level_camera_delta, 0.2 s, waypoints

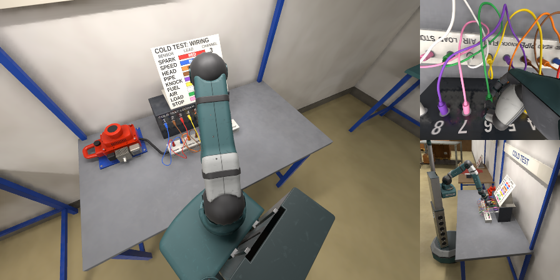R -28 725 726, 12 26 96, -32 92 -21, 3, tips 17 34 106, 18 58 109, 6 45 63. Base. Head -46 54. Camera 849, 0 80 59, 100 0 0

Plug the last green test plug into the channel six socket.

R500500504496504503497t503517490i504483489m500499500 B500500500 E500500
